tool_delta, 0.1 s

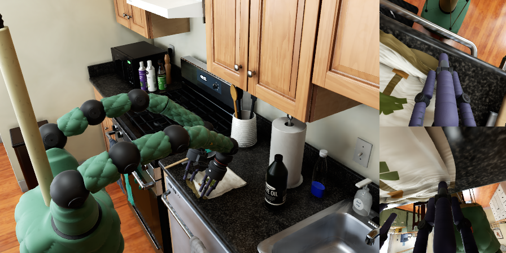R 10 1002 1196, -47 87 -15, 59 18 -79, 30. L -64 1004 1316, -39 87 -31, -92 -34 21, 30. Camera 1027, -3 49 87, 100 5 0

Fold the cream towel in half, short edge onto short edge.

R499500498500500500500 L499502500500500500501
